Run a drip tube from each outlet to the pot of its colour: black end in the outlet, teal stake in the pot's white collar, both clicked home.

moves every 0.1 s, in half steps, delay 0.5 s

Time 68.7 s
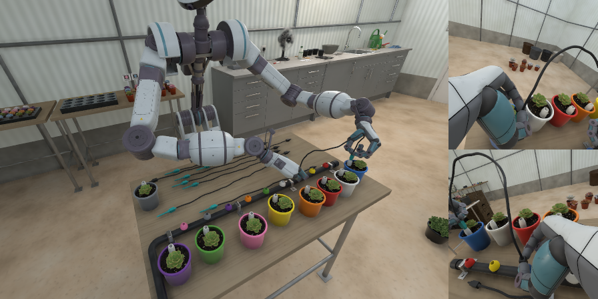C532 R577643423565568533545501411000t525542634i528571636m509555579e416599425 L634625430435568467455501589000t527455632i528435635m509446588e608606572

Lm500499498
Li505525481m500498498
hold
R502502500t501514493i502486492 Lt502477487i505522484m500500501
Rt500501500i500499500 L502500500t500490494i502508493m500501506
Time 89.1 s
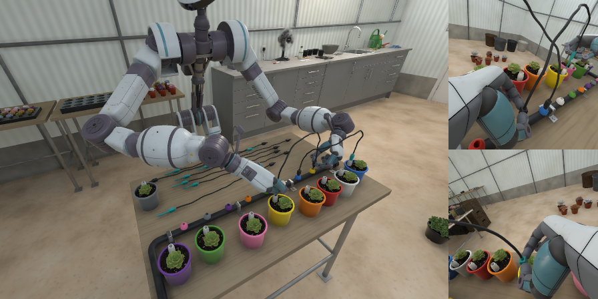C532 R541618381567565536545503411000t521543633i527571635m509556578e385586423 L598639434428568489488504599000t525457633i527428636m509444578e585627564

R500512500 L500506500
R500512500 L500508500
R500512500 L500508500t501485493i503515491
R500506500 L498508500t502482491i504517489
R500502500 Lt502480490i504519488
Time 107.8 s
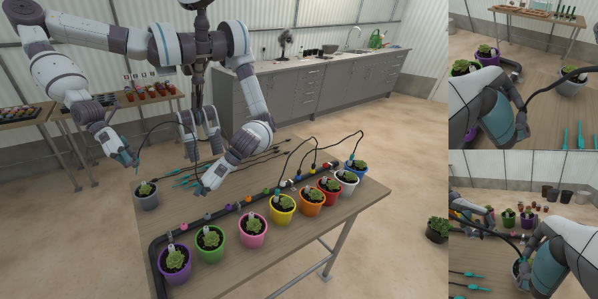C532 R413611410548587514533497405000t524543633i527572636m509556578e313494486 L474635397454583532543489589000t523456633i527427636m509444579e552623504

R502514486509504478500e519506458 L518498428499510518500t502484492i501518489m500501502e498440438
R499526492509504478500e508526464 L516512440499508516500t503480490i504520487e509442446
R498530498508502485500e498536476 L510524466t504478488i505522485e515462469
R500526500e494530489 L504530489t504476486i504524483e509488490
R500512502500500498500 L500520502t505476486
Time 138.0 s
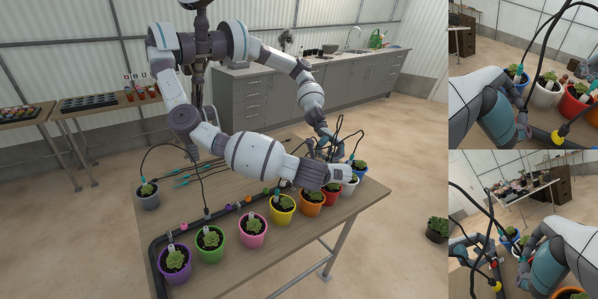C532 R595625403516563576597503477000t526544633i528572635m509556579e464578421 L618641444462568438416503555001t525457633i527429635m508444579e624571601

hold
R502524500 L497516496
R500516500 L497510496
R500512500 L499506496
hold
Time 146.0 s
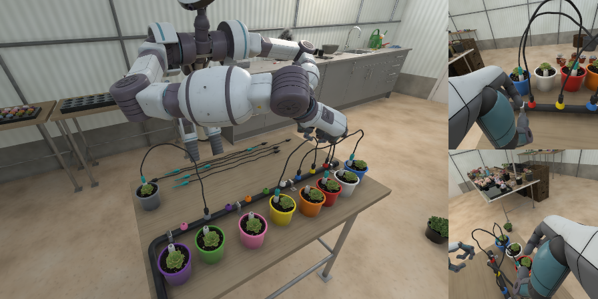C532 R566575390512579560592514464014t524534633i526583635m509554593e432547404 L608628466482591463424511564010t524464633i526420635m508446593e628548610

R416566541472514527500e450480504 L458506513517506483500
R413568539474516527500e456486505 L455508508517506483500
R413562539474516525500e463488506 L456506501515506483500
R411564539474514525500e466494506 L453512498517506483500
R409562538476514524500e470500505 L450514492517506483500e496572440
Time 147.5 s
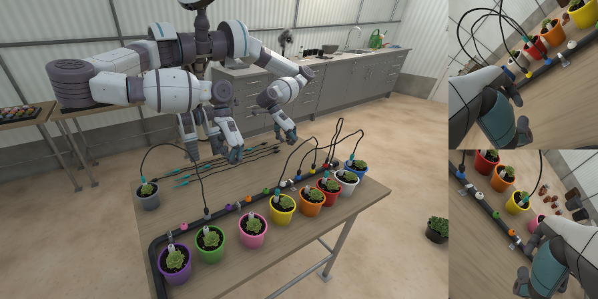C532 R495615416469595503554521419014t524534633i526583635m509554593e388535407 L575634475522597503441511580010t524464633i526420635m508446593e624580584

R472510505495502507500 L483506507505500495500
R482510503 L491506506
R482508503499502504500 L490504504504502497500
R481508505499502504500 L488502504504502497500e486520498
R481508505496502503500 L487504504504502497500e477530506
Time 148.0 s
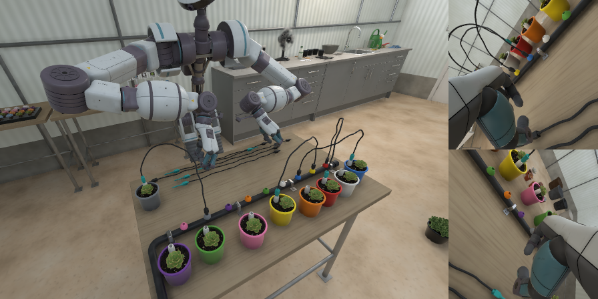C532 R470625423456589493544515412014t524534633i526583635m509554593e379541410 L561638479536592513446510584010t524464633i526420635m508446593e616596569

R480508503496502503500 L487504504e468542514
R480506503496502503500 L479500497500504498500e442568526
R480506503499502504500 L479500495500504498500e411596548
R482506503496502503500 L487502504501502496500e387604566
R468510505495502505500 L491508520507498493500e389590563
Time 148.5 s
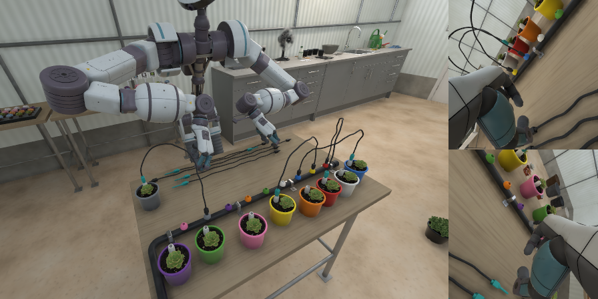C532 R465627424452588492543515411014t524534633i526583635m509554593e377541412 L558639480539591515447508584010t524464633i526420635m508446593e613600566

R435522513491504510500 L473512531510500488500e385582550
R404532518488508512500 L451514533511504484500e369580540
R388538523486510513500 L439516533513506482500e362576537
R388536521484508513500 L437516533515506481500e372560534
R390540521484508515500 L441516532515506481500e391544527
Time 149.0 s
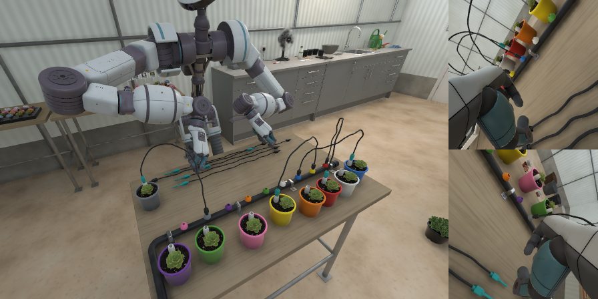C532 R460629425451586490541513410014t524534633i526583635m509554593e374543413 L555639481540590516448507585010t524464633i526420635m508446593e596618576

R394540518484510515500 L446516529513506484500e409530524
R396538522486510514500e439530547 L453516524513504484500e424522521
R410534519488508512500e434538556 L465518518514504486500e438514517
R432538516491504510500e451538547 L479524510512504488500e456510516
R459536507495502507500 L492524503509504490500e474506513
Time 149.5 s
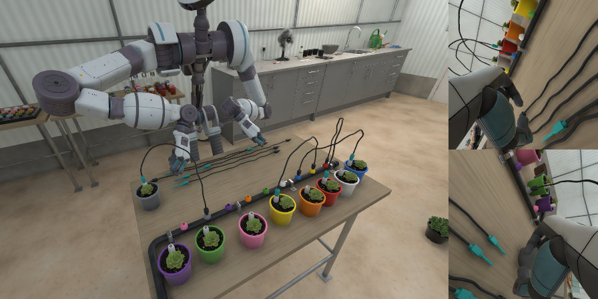C532 R435637429441579485534507406014t524534633i526583635m509554593e362546419 L543642490552582525452504588010t524464633i526420635m508446593e565637587

R486520502 L500514500e487502506
R500506500
hold
hold
hold
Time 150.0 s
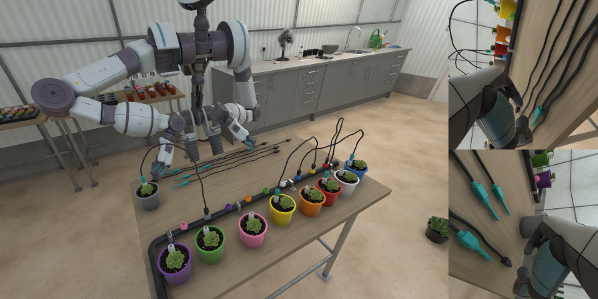C532 R412646434433571481527500404014t524534633i526583635m509554593e348554431 L534647495562572531456500590010t524464633i526420635m508446593e547642593

hold
hold
L500500498
hold
hold
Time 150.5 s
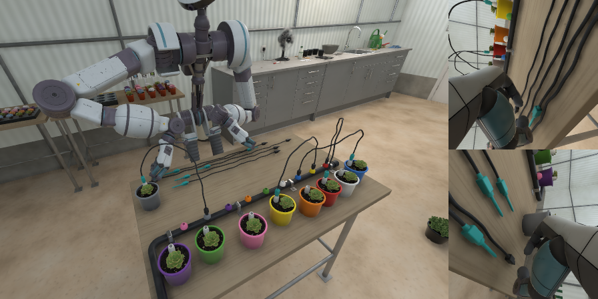C532 R411648434432571481527500404014t524534633i526583635m509554593e348555432 L535648495564571531456500590010t524464633i526420635m508446593e546643594

hold
R502520500 L498522500e477500518
R504540499500502498500 L496542503502498500500e457500536
R504544501 L496546503e454500538
R502530500 L498530500e468498528
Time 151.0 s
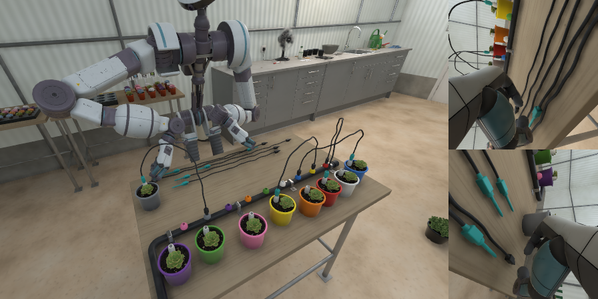C532 R411648434432571481527500404014t524534633i526583635m509554593e347555432 L534648495563571531456500590010t524464633i526420635m508446593e545643593

R500516500 L500516500e483498519
R500506500500500500500 L500506502e495500509
hold
hold
R500500500 Lt501501501
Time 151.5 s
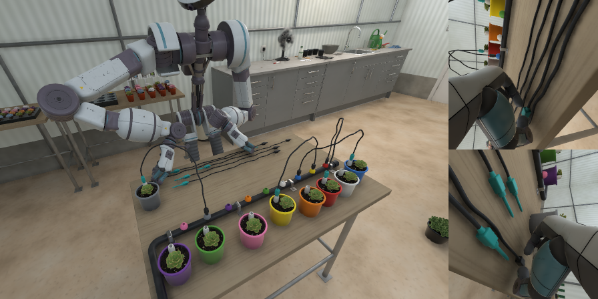C532 R412654434432571482526500403014t524534633i526583635m509554593e350558430 L534654495563570533455499589010t524464633i526420635m508446593e539643598

Rt500503500i501497500 Lt501497501i500503500
R500500500500500498500t500505500i501495500 L502502500500502502500t501495501i501505500e486500511
L502500500498502502500t501496501e474500516
R500500500502500498500i500496500 L500502500498500502500i501505500e469498519
Ri500496500 L500502502t501498500i501505500e470498515
R500500500500500500500i500496500 Lt501498500i500505500e470498513
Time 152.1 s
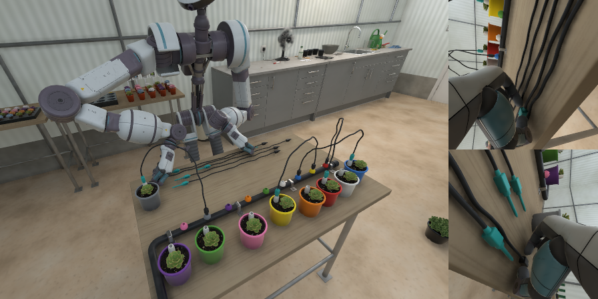C532 R412656434432571482526500403014t524534633i526583635m509554593e351559430 L534655495563571532455499589010t523463632i526420635m508446593e537643600

Rt500502500i501496500 Lt501497500i500506500e470500513
R500500500500500500500t500503500i501496501 L500502500t501497500i501506500e470498513
Rt500504500i501496500 Lt501498499i500503498e478498512
Rt499504500i500495500 Lt502493497i502507496m500500497
Rt500501499i500498499 Lt502489495i502511494m500501496
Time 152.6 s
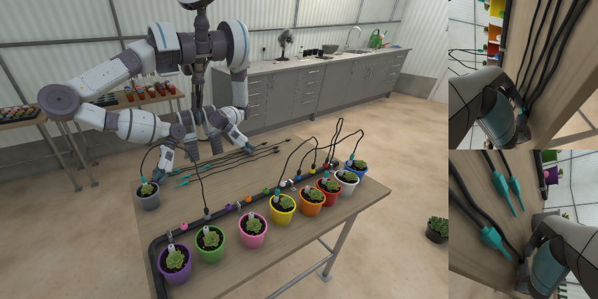C532 R412655434433572482526500403006t524539633i526577635m509554593e350559431 L534655495562572531455499589003t523459633i527426636m508446593e531643603

Rt501504497i501495497m500500497 Lt502489495
Rt502508496i502491495m500499496 Lm500500496
Rt501509496i502491495m500499496 Lm500500496
Ri502490495m500500496 Lm500500496
R500500500502500498500t501511496i502487494m500500496 L500498500500500502500t503487494i503513493m500500496
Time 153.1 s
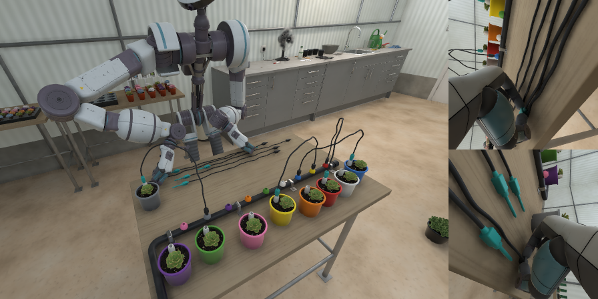C532 R412655434433572482526499403001t524542634i527573636m509554593e350559431 L534655495562572531455500590000t523458633i527429636m508446591e525643606

R500486500503500491500t502519491i504480488m500500496 L496480499497500507500t504479489i505521487m500500496e475500506
R496472499504500485500t503524487i505475484m500500496 L489460496492500513500t504474485i505525483m500500496e462502500
R488466492506500477500t503521489i505478486m500500496 L462444482490500522500t505473484i505526482m500499497e448508478
R477470484509500472500t502518491i504480488m500500496 L435440466486500527500m500499498e437514454
R467470471509500468500t501514494i503484491m500500496 L420438457486500525500m500499498e427514437
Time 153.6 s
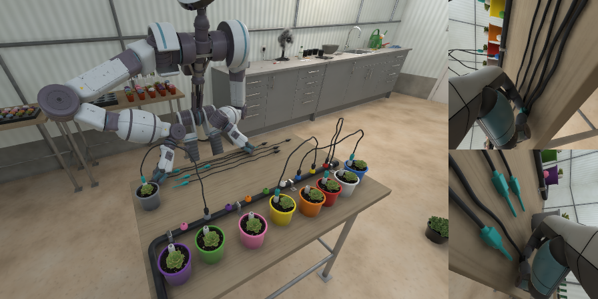C532 R412655434433572482526499403000t525543632i527572635m509554587e350559431 L534655495562572531456500590000t523458633i527429636m508446585e525643606

R455472463509500468500t502517492i504482489m500501497 L417444455488500524500e441516429
R448468456509500468500t503520490i505480487 L419446455488500522500e468516416
R443466453509498470500t503523488i505477484m500502499 L423448454488500522500e490514406
R444462447509498468500t504525486i506474482e419432647 L428448447490500522500e491512396
R443458441508500466500i506474481e438438638 L434446434490498524500e481506388
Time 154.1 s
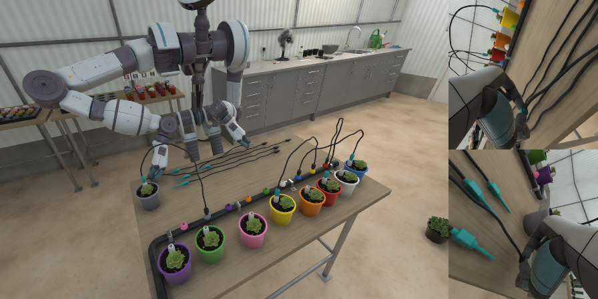C532 R410649432446583486526500403000t525543632i527572636m509554581e337549440 L524644490549583525456500590000t522457633i527429636m509445580e515644602

R451452437508500466500 L438448421490498524500e491502374
R462446433508500466500 L447450412490500522500e487496376
R479440435508498466500 L458454406491500520500e474490385
R495432434508500466500 L465454402491500520500e464484395
R507428436509500468500 L473456399491500518500e473480397
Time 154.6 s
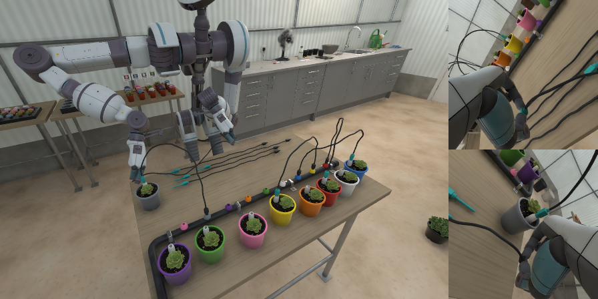C532 R398641421470595492527501404000t524544633i527572636m509556578e313531473 L504631478532593516456500590000t522457633i527429636m509445579e506648581

R516428438507500470500 L476458396490500516500e489478398
R527430443508500472500t503521489i505477484 L484462393490500516500e507474397
R533432446508500474500t502518491i504480487m500501499 L488462391490500516500e525472398
R542440446508500474500t501514494i503484490m500501498 L494466390490500516500e546468397
R550446445508500472500t501511495i502486491m500500499 L496466389490500514500e566464396
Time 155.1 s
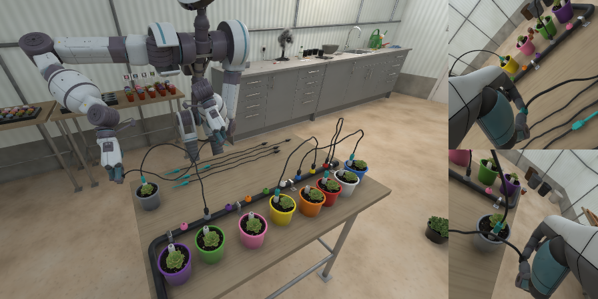C532 R393627406497600500527501404000t524544633i527572636m509556578e306522494 L491619455515599508455499590000t522457633i527429636m509445579e500646551

R560460445508500472500m500499500 L500468391490500514500e580458399
R566474446508500472500m500499501 L501468388492500513500e587450402
R573492451508500472500 L503468388492500513500e590444408
R576508455508500474500i503486491m500500501 L507472387490500516500e591440416
R576524459506500477500t502514494i504483490m500500501 L510474389490500516500e593438426
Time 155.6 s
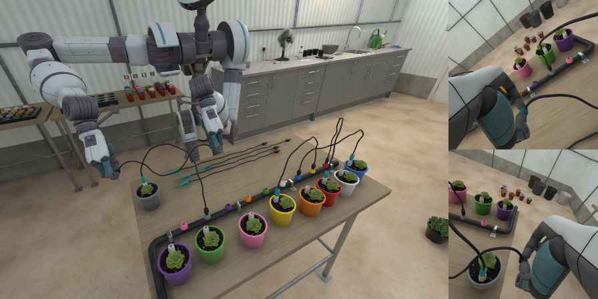C532 R401610392520598507528501404000t524543633i527572636m509557577e306521492 L486609427502600502455499590000t522457633i527429636m509445579e502639524

R577534463505500479500t502517492i504481487 L514474388489500518500e592432432
R576542469505500479500t503520490i505478485 L520476387489500520500e594428442
R573550474505500481500t503522488i505476483 L526482388487500520500e593428452
R571552474503500483500t504525486i506474481 L539488392486498525500e596434466
R571554476504500485500 L552498398485498529500e579458487
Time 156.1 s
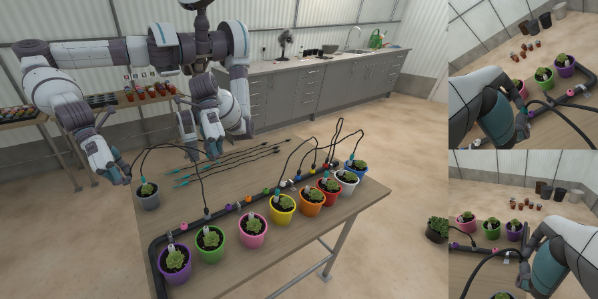C532 R420606379542590513528501404000t524543633i527572636m509556578e311526477 L485601399491600496456499590000t522457633i527429636m509445579e523625499

R571556476504502485500 L576518420481498534500e583486521
R571556476505502483500 L593538450480500536500e592512555
R567554479504500485500 L608556482480500536500e609526583
R564552481504500487500t503523488i505475482 L610564504480498536500e604534598
R548548484502500489500t504525487i506474481 L597564512480498536500e576544601
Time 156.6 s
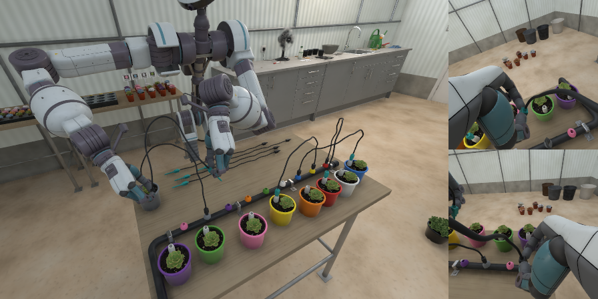C532 R439617371556581517529500404000t524543633i527572636m509556578e320533459 L489596371475596488455499589000t522457633i527429636m509445579e545607483

R531544489501502492500t503523488i505475482 L575560512481498534500
R511540494t502520490i504478484 L544556507486500525500
R502532498t503521489i505477483 L519548505490500514500
R498520498t502517492i504480487m500501499 L504530501495500507500
R498510500t501513494i503483489m500501498 L500516502
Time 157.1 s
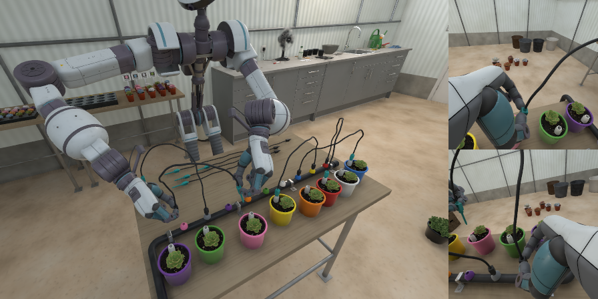C532 R457631366565573521530501404000t525544633i527572636m509556578e332542444 L511606361449582475455499589000t522457633i527429636m509445579e567607494

Rt501510496i503486491m500500499
hold
Rm500499501
L500502500
hold
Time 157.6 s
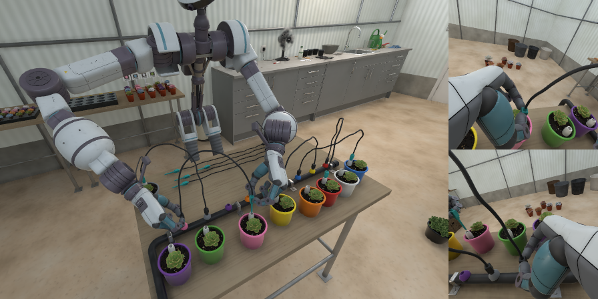C532 R459638365567571520529500404000t524544633i527572636m509556578e336548440 L518616362437571469456500590000t522457633i527429636m509445579e572616508

L500502500
hold
hold
hold
hold
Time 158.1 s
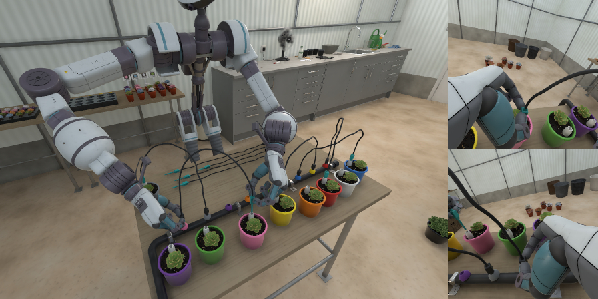C532 R459639364567571520529500404000t524543633i527572636m509556578e336548440 L518616362437571469455500589000t522457633i527429636m509445579e572616509

hold
hold
hold
hold
hold
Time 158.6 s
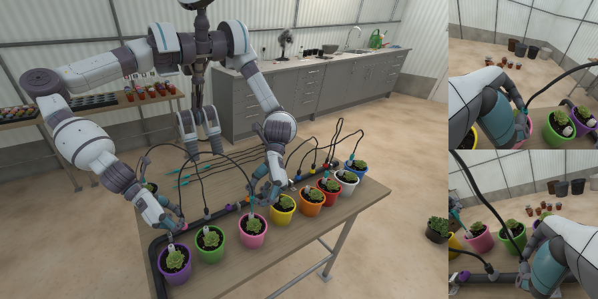C532 R459638364567571520529500404000t524543633i527572636m509556578e336548440 L518616362437571469455500589000t522457633i527429636m509445579e572616509

R500500500502500500500 L500502500
R500502500504500497500 L502504502501500504500
R500502498506500497500 L503506504501500508500
R498504500506500497500 L504508501
L502510500
R500504502 L500510500
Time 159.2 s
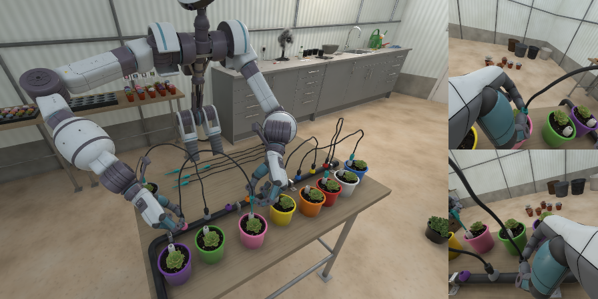C532 R459638364567571520529500404000t524543633i527572636m509556578e336548440 L518616362437571469455500589000t522457633i527429636m509445579e572616509

R500504500 L498512500
R500506500 L500512500
R500506500 L500512500
R500506500 L500512500
R500506500 L500512500
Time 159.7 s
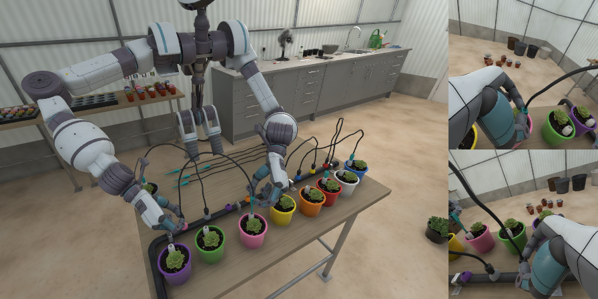C532 R459639365569569523529503404000t524543633i527572636m509556578e336551441 L519618363434569469455498590000t522457633i527429636m509445579e571617510

R500508500 L500512500
R500508500t502512495i504484489m500500501 L500510500
R500508500t502515494i504482488 L500506500
Rt503518492i505479486
Rt502521490i505477484
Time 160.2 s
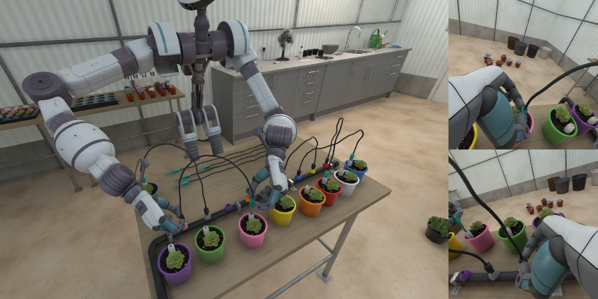C532 R459640364569569523529503404000t524543633i527572636m509556578e336551441 L518621363434569469455498589000t522457633i527429636m509445579e571618511

Rt503524488i506475481
Rt503525487i506474480
hold
hold
R500508500 L500506498
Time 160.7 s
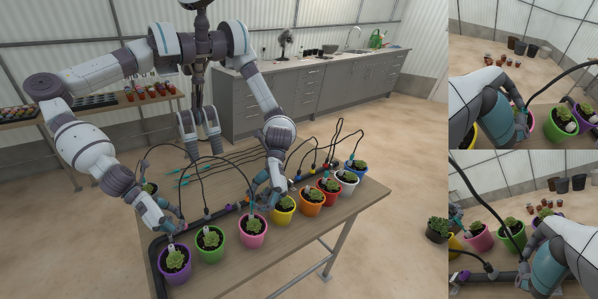C532 R459640364569569523529503404000t525543633i527571636m509556578e336552441 L518622363434569469455498590000t522457633i527429636m509445579e570618511

L500512498
R500512502 L500518498
R502514502 L500520498
R502516502 L500524498
R502518502 L500528498
R504518501 L500530498
R504518501 L500530498
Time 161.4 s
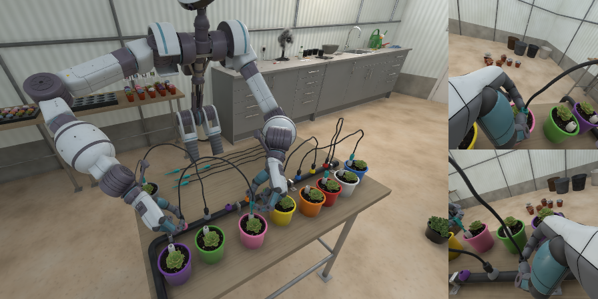C532 R459641364569569523529503404000t525543633i527571636m509556578e336552441 L518623363434569469455498590000t522457633i527429636m509445579e570619511

R504520501 L497532496e498504502
R504520501t503526485i505475483 L497532496
L497532496
L497530496
R504516501 L499522496
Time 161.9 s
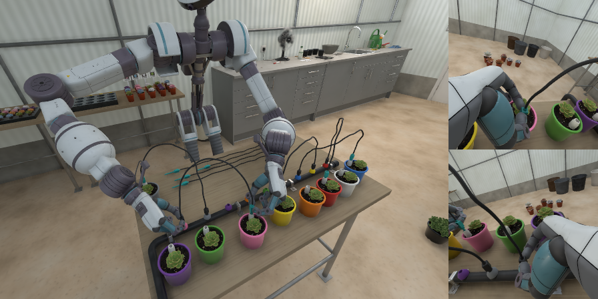C532 R459642364569569522529502404000t525543633i527572636m509556578e336553441 L518627363434569469455498590000t522457633i528429636m509445579e569620512

R504508501 L499516496
R504506501 L501510496
hold
hold
hold
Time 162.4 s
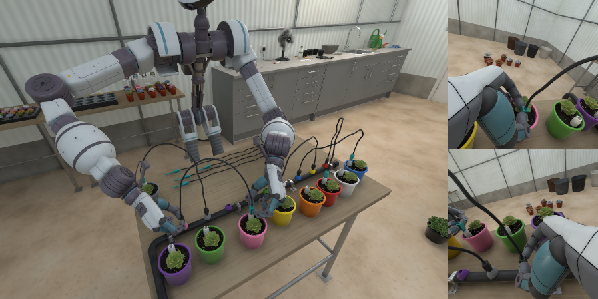C532 R459642364569569522528502404000t525543632i528572636m509556578e337554441 L518629363434569468455499590000t524457632i528429636m509445579e569620513

R502504500t502518491i503482490 L499510496
R502502500t501504498i501495498 L499508496
R502500500t500499500i499500500 L499506496
R502496500i499501500 L499504496
R502490500t500499500
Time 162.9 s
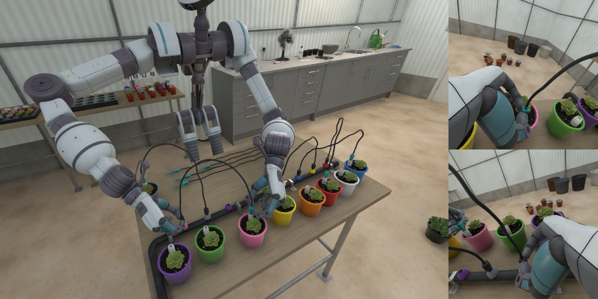C532 R459642364569569522529502404000t525543633i527572636m509556578e337553441 L518629363435569469456498590000t525457632i528429636m509445579e570620513

R502480500t500499500i500501500
R502474498t501496500i500504499
R502474498t500493500i499508498m500499505
R502486500t500495500i499506499m500500507 L500504498
Rt499499500m500500507
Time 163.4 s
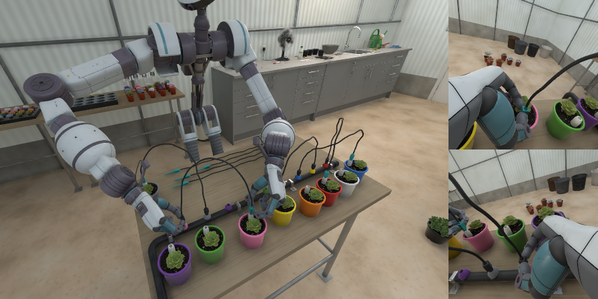C532 R459641365569569523529503404002t524542633i527573637m509556578e336552441 L518629363435569469455498590000t524457632i527429636m509445579e570620513

Ri500500501m500500507
Ri500499500m500499506
Rm500499505
Rm500500503
hold
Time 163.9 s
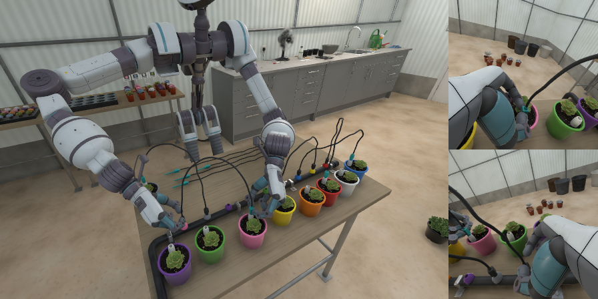C532 R460635364569569523529503404011t525536633i526580635m509555583e335549441 L518629363435569469455498590000t524457633i527429637m509445579e569620512

hold
hold
R504506501t500502500i500497500
R509508503t500504500i500495500
hold
R502506500t500503500i500495500
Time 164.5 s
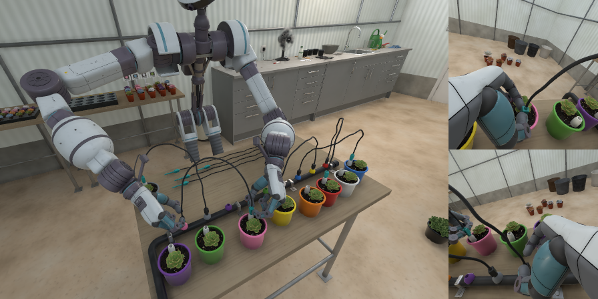C532 R460636365569569523529503404009t524537633i526580635m509555592e335549441 L518629363435569469455498590000t524457633i527429637m509445579e569620512

R500506500t500502500i500495500
R500506500t500502500i500495500
R498506498t500503500i500495500
R495508497t500504500i500495500
R496514499t500499500i500499500
R498520500t502511495i502491495m500500499
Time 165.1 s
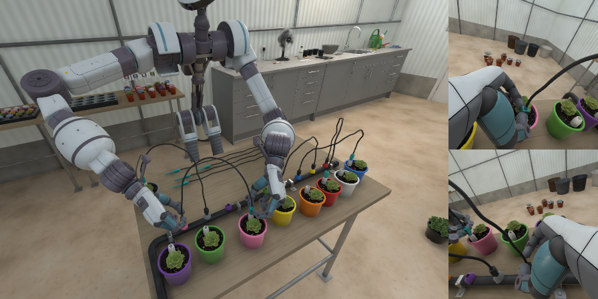C532 R461636365569569523529503404003t524541633i527574635m509555592e336549441 L518629363435569469455498590000t524457633i527429637m509445579e569620512

R500526500t503521489i504482489m500499496e507510495
R500528502t504529483i505478485e507508495
R500530502i504480487m500500496e506512497
R500534502i504482489m500500496e506516499 L502504498
R498534500m500500496e504514499
